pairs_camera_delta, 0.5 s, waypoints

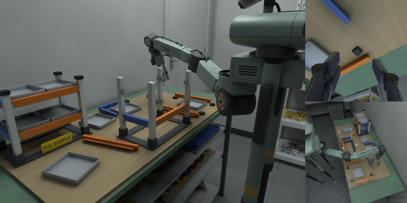R 74 -159 1419, 33 87 37, -26 -30 92, 57. Base. Camera 461, -1 -95 -31

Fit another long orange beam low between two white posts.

position x=+64 y=+31 z=+49 rotation rx=+0.5 ry=+25.8 rz=+21.2 | base forward=+0 left=+0 turn_left=+0.0
